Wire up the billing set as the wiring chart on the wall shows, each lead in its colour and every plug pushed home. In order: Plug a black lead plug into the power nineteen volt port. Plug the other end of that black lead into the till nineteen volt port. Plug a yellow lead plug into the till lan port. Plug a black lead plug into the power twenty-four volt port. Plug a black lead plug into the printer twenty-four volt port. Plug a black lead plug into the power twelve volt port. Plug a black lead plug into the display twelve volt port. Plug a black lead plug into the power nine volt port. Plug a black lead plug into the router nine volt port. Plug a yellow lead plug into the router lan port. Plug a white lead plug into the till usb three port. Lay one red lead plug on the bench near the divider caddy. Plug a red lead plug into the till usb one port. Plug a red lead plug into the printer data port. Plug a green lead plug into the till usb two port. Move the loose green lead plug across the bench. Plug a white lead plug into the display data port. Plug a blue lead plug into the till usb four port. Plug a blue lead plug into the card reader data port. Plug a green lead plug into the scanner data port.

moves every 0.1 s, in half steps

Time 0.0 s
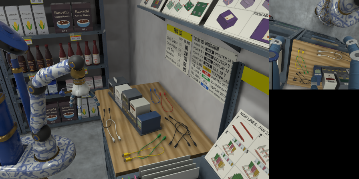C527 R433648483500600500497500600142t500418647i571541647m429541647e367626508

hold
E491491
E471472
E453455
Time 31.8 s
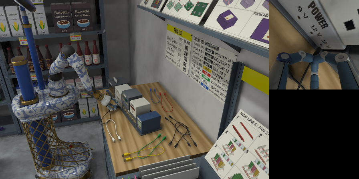C527 R460727611568571519557466425000t500491633i505502631m492506634e388607597

R502494505498498499500e493496497
R492490503e485492495
R495492502500498500500e492494498
R503496503t500513490i486493488m517489484
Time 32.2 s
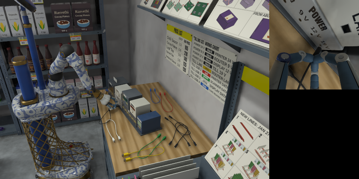C527 R460725611568571520558465426000t500491633i505502631m493506634e386605597

R509500504t500511493i489494491m514490488
R509500504
R509498504t500512491i488493489m516490486
R511500505t500513490i486492488m517489484
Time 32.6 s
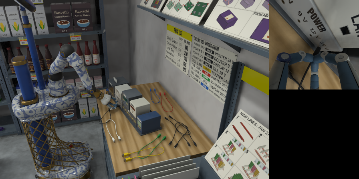C527 R460725612567571520558466426000t500491633i505502631m492506634e387605597

R511500505t500515489i485491486m519488482
hold
hold
R513500506
R516500508
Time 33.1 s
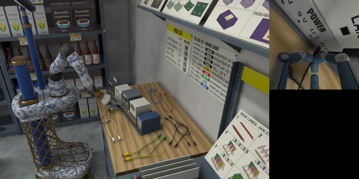C527 R461725612567571520558466426000t500491633i505502631m492506634e387605598

R520500509
R522500510
hold
hold
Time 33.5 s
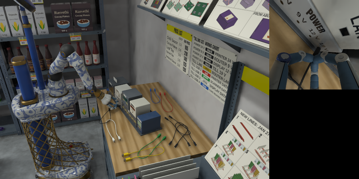C527 R461725612567571520558466426000t500491633i505502631m492506634e387605598

R511500505
R505502503503498499500
R505502503513498506500
R509502504520500509500e473522444
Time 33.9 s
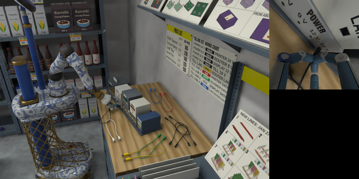C527 R461725612566571522559468426000t500491633i505503631m492506634e386606595

R509500504504500500500
R511498505484500491500
R511500509473500487500
R512500508474500486500
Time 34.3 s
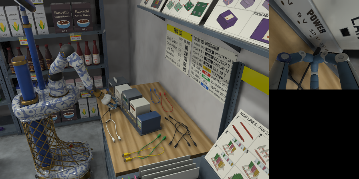C527 R461725612567571520558466426000t500491633i505503631m492506634e388605600

R515500505494500495500
R520500505515500507500
R522500506515500507500
R523500508
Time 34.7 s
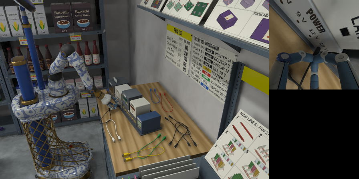C527 R461725612567571520558466426000t500490633i505502631m492506634e388605599

hold
R522500510
hold
hold
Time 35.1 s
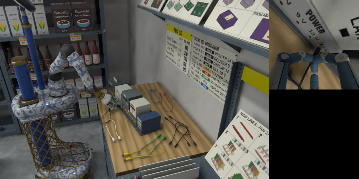C527 R461725612567572520558466426000t500490633i504502631m492505634e388605599

R513504501503498495500
R504510495502498492500e501516478
R496514489502500492500e502518477
R491512487502500492500
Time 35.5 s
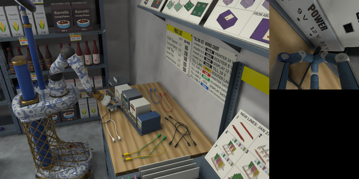C527 R461727611570568521557464426000t500491633i505503631m492506634e388608595

Rt500513490i487492488m517488484
R500502500t500511492i488493490m515489486
R507500503i489494491m514490487
R509500504
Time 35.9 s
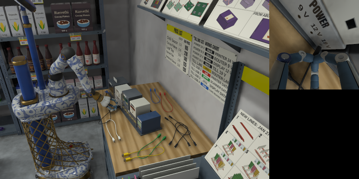C527 R461727610571567521557464426000t500491633i505503631m492506634e388609594

R511500505t500512491i488493489m516489485
R513500506t500513490i486492488m518488483
Rt500515489i485491486m519487481
hold
hold
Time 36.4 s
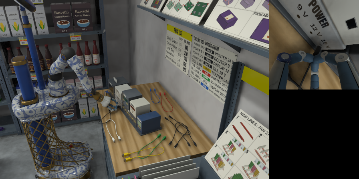C527 R461728610571567521557464426000t500491633i505503631m492506634e389609594

R514498509
R517498510
R519498511
R521498512
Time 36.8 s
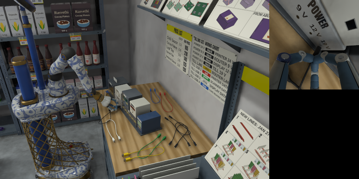C527 R462728611571567521557464426000t500491633i504503631m492506634e389609595

hold
hold
hold
R512498508
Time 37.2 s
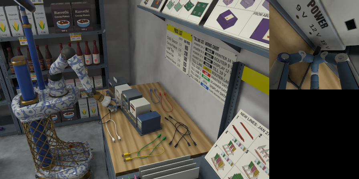C527 R462728611571568521557464426000t500491633i504503631m492506634e389609595

R506498505503498499500
R506500505514498504500
R509500504521500507500e478518457
R511500505504500502500e497508488
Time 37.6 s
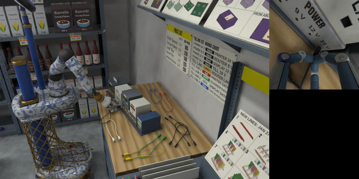C527 R462727611569568527558472423000t500491633i504503631m492506634e386610590

R512500508484500492500
R511500509474500486500
R514498509475500486500
R516498508495500497500
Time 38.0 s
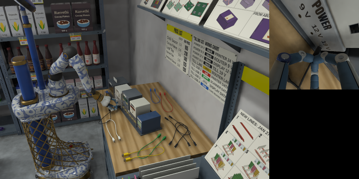C527 R462728611573566517556457429000t500491633i504503631m492506634e391609598

R518498508513500506500
R523498508515500505500
R524498511
hold
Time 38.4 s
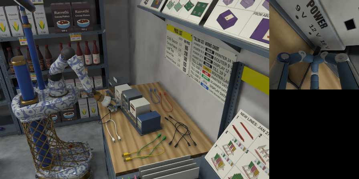C527 R462727611571567522557464426000t500491633i504503631m492506634e389609595

hold
R514500509t500513491i488492489m517488484
R505500504t500505495i496497495m508493491
R503500503t500495499i507504501m497500497
R504500502t500492500i511506502m493503499
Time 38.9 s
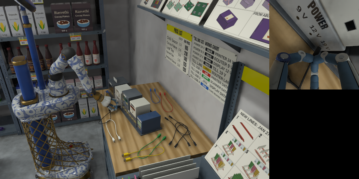C527 R462727611571567522557464426002t500489632i505503630m491506632e389609595

R502500501t500492501m492503500
R498498499m494503501
R496492498t500499500m498501500
R496486498499500502500e485488500
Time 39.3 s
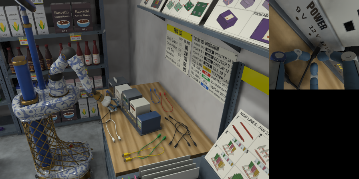C527 R462727611571567522557464426019t500482633i515508633m484509632e389609595

R494476499497500512500e475474511
R492466498493500521500e464460521
R485456495491498524500
R479456493493498525500
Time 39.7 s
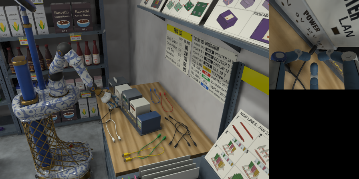C527 R459720610562576519561468428019t500483632i515509633m484509632e380601597

R484470491495500515500
hold
R502500501499500502500
hold
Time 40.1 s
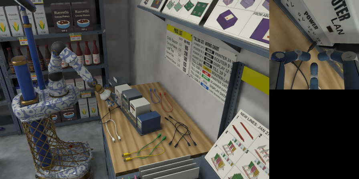C527 R458716609556581516563470428019t500483632i515509633m484509632e374600594

hold
R503510503503494493500
R506522505504486486500i499500500m501499500
R509524504504486486500
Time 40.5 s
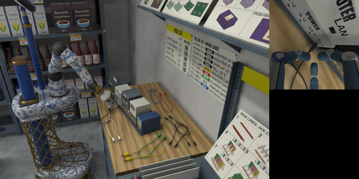C527 R458718609559579520565469430019t500483632i515509633m484509632e377601594

R507520503505488489500
R505518504505488489500
R505516504504490491500e506526472
R505520503503494493500e510524478
